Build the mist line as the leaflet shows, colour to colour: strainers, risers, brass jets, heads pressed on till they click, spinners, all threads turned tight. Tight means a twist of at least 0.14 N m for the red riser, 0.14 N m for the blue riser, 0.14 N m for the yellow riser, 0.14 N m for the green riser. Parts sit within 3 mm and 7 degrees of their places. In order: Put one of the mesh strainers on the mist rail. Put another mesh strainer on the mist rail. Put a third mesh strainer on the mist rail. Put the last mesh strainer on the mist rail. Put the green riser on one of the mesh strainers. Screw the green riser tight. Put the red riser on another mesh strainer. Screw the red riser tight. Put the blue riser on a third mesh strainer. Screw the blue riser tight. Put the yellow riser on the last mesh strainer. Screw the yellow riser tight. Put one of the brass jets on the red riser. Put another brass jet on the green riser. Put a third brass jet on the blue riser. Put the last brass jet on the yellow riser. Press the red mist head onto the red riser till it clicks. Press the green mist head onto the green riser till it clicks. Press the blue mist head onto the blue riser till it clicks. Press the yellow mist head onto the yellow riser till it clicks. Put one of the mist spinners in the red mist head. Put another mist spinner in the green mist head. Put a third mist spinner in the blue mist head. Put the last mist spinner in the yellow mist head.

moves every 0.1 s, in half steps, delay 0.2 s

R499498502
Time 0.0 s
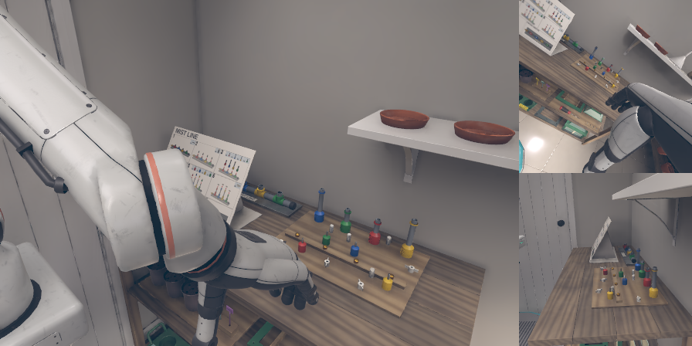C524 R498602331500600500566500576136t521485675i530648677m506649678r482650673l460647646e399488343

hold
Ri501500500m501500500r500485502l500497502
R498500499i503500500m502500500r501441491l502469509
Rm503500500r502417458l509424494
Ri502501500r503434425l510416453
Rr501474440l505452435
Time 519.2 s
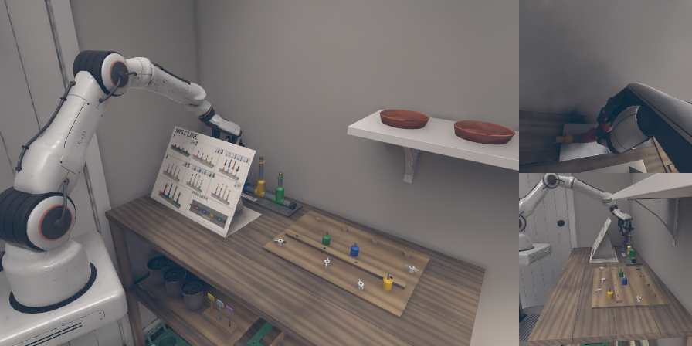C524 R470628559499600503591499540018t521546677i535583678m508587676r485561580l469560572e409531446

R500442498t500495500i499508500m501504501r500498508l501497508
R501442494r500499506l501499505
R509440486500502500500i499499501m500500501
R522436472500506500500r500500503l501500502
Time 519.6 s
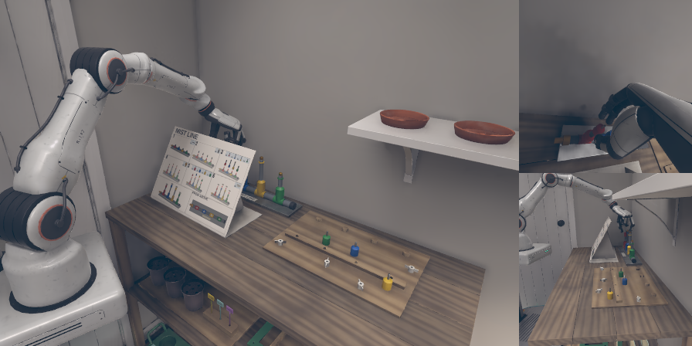C524 R471619559499600504591499541036t521538676i534596678m509594677r486557587l469556579e408528443

R539442449500514500500r500500503l500500502
R556452430498518500500r500500503l500500502
R564466422498520502500r500500503l500500502
R567472418498522500500l501500502
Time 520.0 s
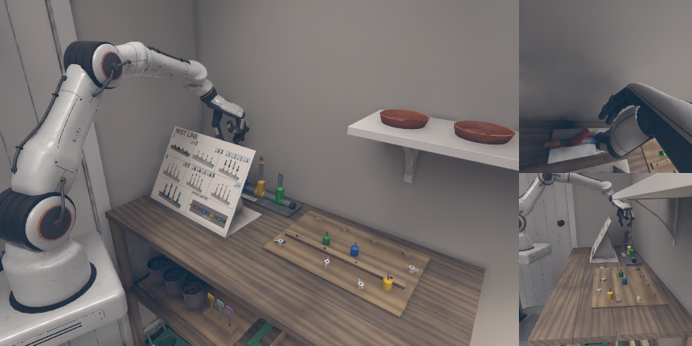C524 R477606551500600504594499534035t521538677i534595678m509594678r486557591l469556582e409524437

R567478418496522499500
R567482416496520499500
R567490416496520499500l500499501
R569492415496520499500
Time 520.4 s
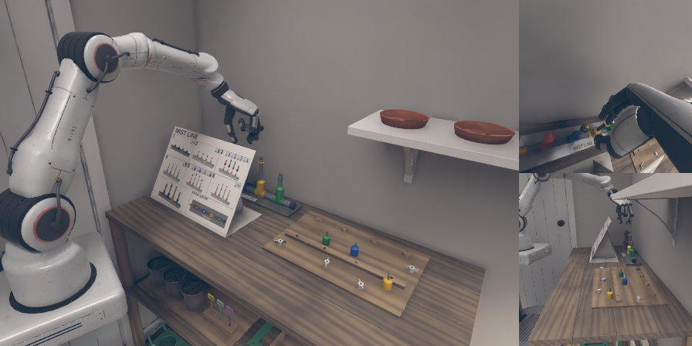C524 R490601536500600503598499521035t521538677i534594678m509594678r486557594l470556584e411521431

R569498417498518500500
R569504415498516500500
R567510416498514500500
R567514416498512500500
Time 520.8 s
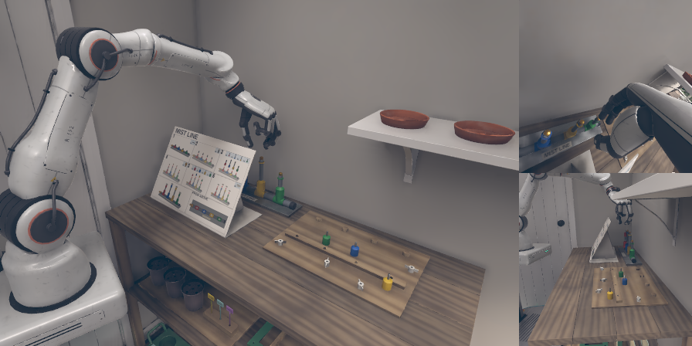C524 R505600518500600502600500506035t521538677i534594678m509594678r486557594l469555585e414518425

R567518418498510500500
R567522418498508498500
R564528420498506498500
R562532421498506500500
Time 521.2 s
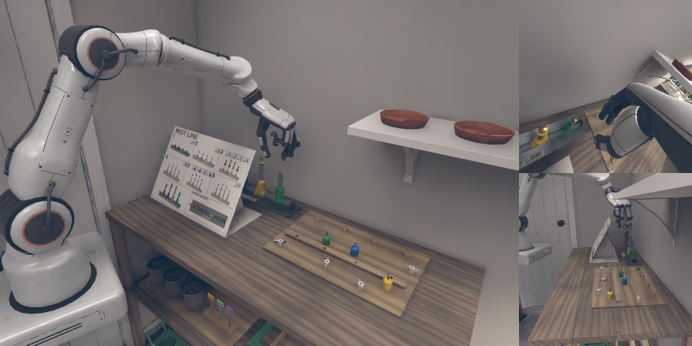C524 R522604498499600501600501496035t521538677i534594678m509594678r486557594l469555585e419518419

R562536421
R564542422
R561544425500502498500
R561546425
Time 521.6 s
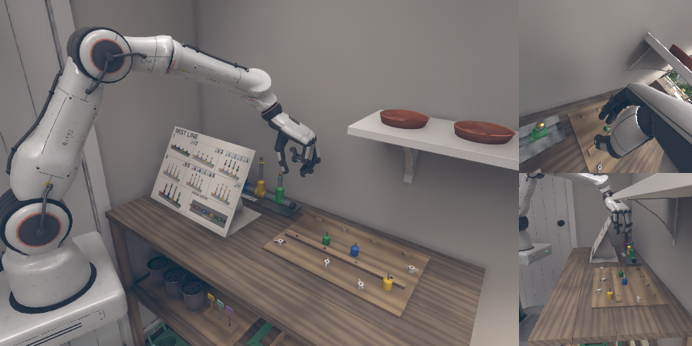C524 R536611481499600500600501493035t521538677i534594678m509594678r486557594l469555585e425519416

R559552427
R556556430498502498500
R551564435
R545568444
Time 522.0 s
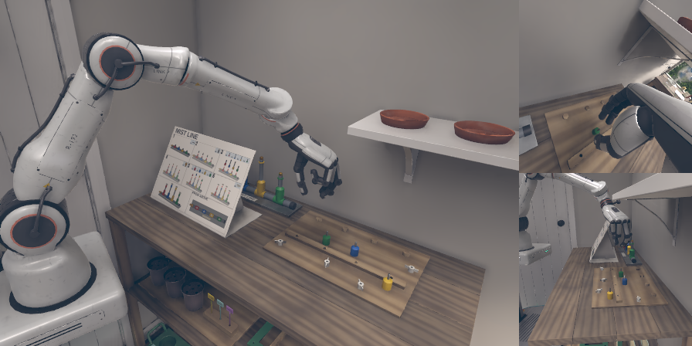C524 R547621467499600500600501493035t521538677i534594678m509594678r486557594l469555585e431521413

R526562467
R511552486
R500528498
hold
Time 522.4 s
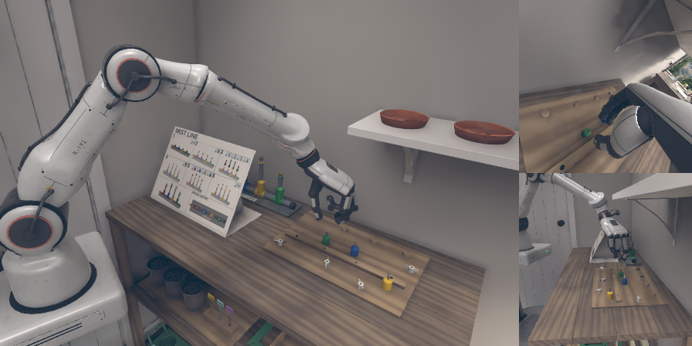C524 R557635455499600500600501492035t521538677i534594678m509594678r486557594l469555585e439526412

hold
hold
hold
hold
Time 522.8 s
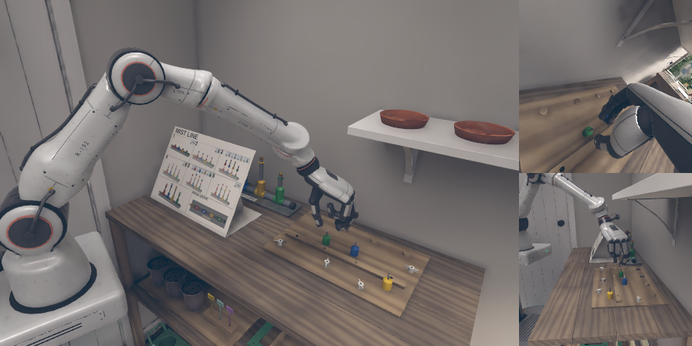C524 R557639454499600500600500492035t521538677i534594678m509594678r486557594l469555585e440527413

hold
hold
hold
R498498502
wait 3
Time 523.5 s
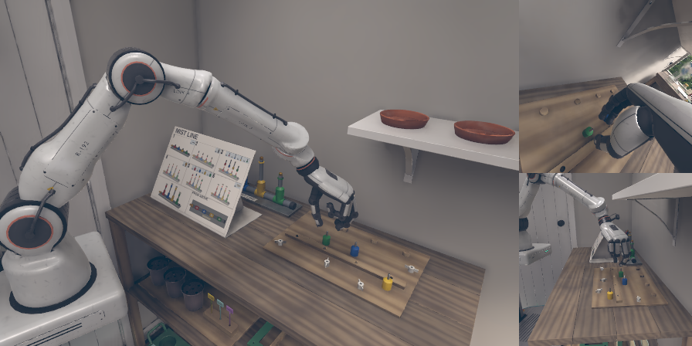C524 R557639455500600499600500492035t521538677i534594678m509594678r486557594l469555585e440527413

R499522504
R500546510
R499558514
R499550512
R499540506
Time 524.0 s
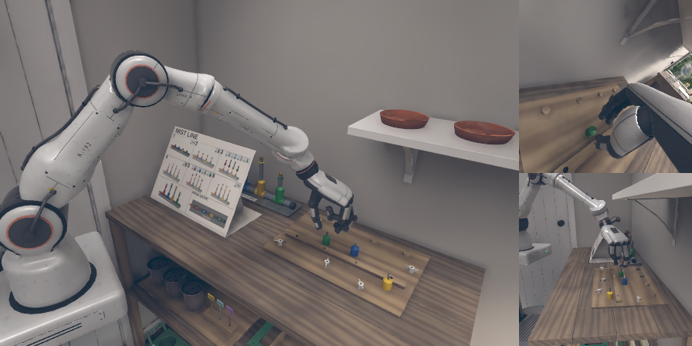C524 R557646457499600499600501492035t521538677i534594678m509594678r486557594l469555585e443531415

R500528502
R498512500
R498502500
hold
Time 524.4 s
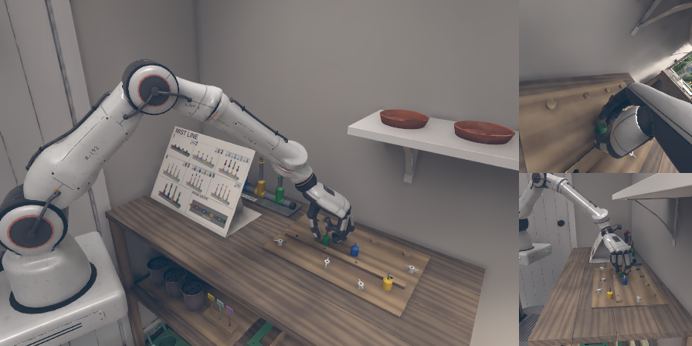C524 R557654458499600499600501492035t521538677i534594678m509594678r486557594l469555585e446534417

hold
Rt500505500i500494500m500494500
hold
Rt500505500i500494500m500494500
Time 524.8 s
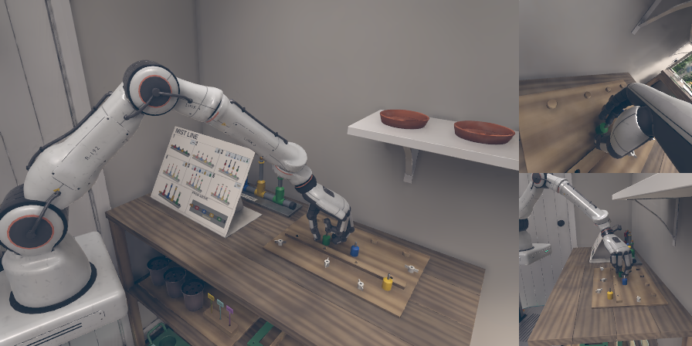C524 R557654458500600499600500492032t521539677i534593678m509593678r486557594l469555585e446534417

Rt500504500i500494500m500494500
Rt500504500i500494500m500494500
Rt500504500i500493499m500494499
Rt500499500i500493499m500499499
